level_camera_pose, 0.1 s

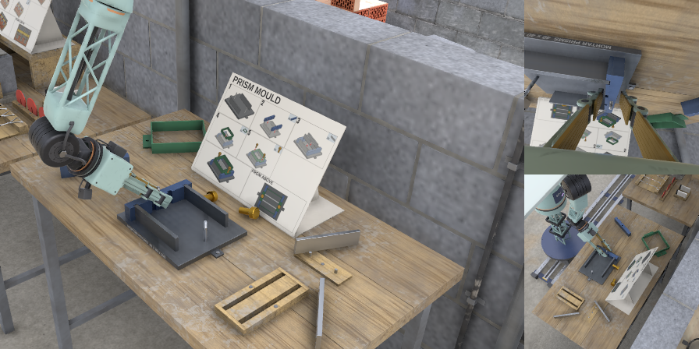R -226 862 1294, 54 69 48, -68 2 74, 43. Base. Camera 912, 3 52 85, 100 -5 0
R443715574554569548432502574043 B500500500

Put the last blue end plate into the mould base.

R443712574
